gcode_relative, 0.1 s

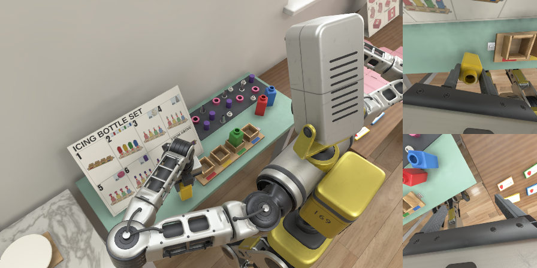R 240 -440 178, 0 0 -100, -34 -94 0, 110. L 317 226 91, 0 0 -100, -33 -94 -1, 41. Base. Camera -37 497 947, 43 -43 -79, -70 -71 0

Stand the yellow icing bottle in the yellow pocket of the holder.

T2 G91 G1 X1.5 Y-12.7 Z12.7 A0.0 B0.0 C0.9 S31.4
